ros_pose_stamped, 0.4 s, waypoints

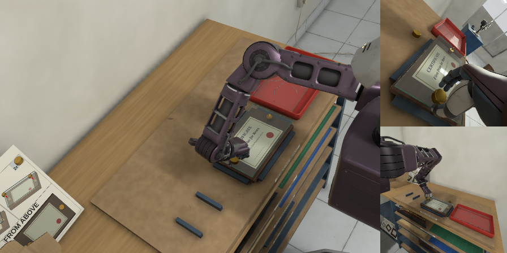R 437 -42 70, -1 0 -100, -12 -99 0, 34, tips 13 16 105, 20 62 105, 5 63 106, -8 34 55, -18 33 50. Base. Camera 17 500 1089, 47 -43 -77, -79 -59 -15
pose: {position: {x: 0.4373, y: -0.0424, z: 0.0698}, orientation: {x: 0.998, y: -0.062, z: -0.004, w: 0.000}}
gripper: {position: 0.0340}
thumb: {thumb_x: 0.0129, thumb_y: 0.0162, thumb_z: 0.1046}
index: {index_x: 0.0196, index_y: 0.0625, index_z: 0.1050}
middle: {middle_x: 0.0050, middle_y: 0.0631, middle_z: 0.1056}
ring: {ring_x: -0.0083, ring_y: 0.0336, ring_z: 0.0553}
little: {little_x: -0.0183, little_y: 0.0328, little_z: 0.0500}
base: {forward: 0.0000, left: 0.0000, turn_left: 0.000}

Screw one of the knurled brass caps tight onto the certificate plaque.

pose: {position: {x: 0.4373, y: -0.0417, z: 0.0696}, orientation: {x: 0.933, y: 0.360, z: -0.002, w: -0.001}}
gripper: {position: 0.0338}
thumb: {thumb_x: 0.0128, thumb_y: 0.0155, thumb_z: 0.1046}
index: {index_x: 0.0196, index_y: 0.0626, index_z: 0.1050}
middle: {middle_x: 0.0050, middle_y: 0.0635, middle_z: 0.1057}
ring: {ring_x: -0.0083, ring_y: 0.0335, ring_z: 0.0554}
little: {little_x: -0.0181, little_y: 0.0328, little_z: 0.0500}
